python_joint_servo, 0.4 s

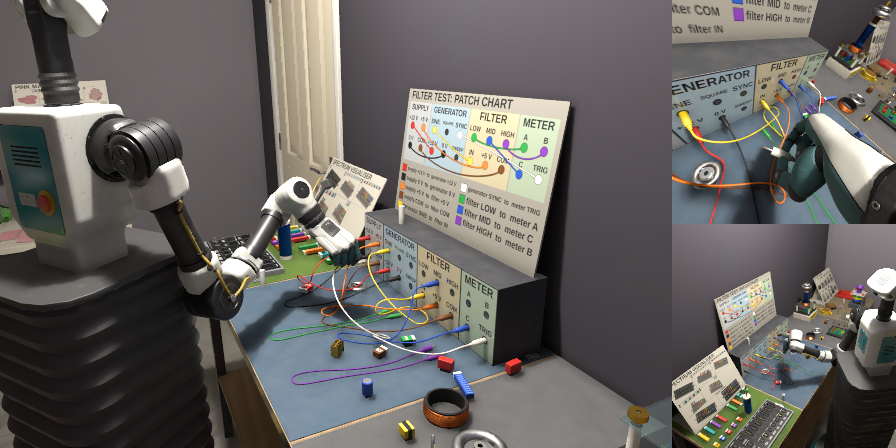R joints 10 6 110 -30 -105 92, 422 -362 135, 33 3 -94, -13 -99 -8, 1, tips 18 35 106, 19 56 108, 7 45 62, -10 43 56, -22 42 51. Torso joints 446. Base. Camera -617 -922 637, 83 47 -32, 48 -88 -3
arm.servo_j([0.174, 0.110, 1.918, -0.521, -1.833, 1.614])
arm.gripper.move(0.001)
arm.move_thumb(0.018, 0.035, 0.106)
arm.move_index(0.019, 0.056, 0.108)
arm.move_middle(0.007, 0.045, 0.062)
arm.move_ring(-0.010, 0.043, 0.056)
arm.move_little(-0.022, 0.042, 0.051)
torso.move(0.446)
base.move(0.000, 0.000, 0.000)

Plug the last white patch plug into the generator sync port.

arm.servo_j([0.390, 0.200, 1.540, -0.455, -1.903, 2.020])
arm.gripper.move(0.000)
arm.move_thumb(0.019, 0.044, 0.102)
arm.move_index(0.021, 0.046, 0.102)
arm.move_little(-0.021, 0.041, 0.051)
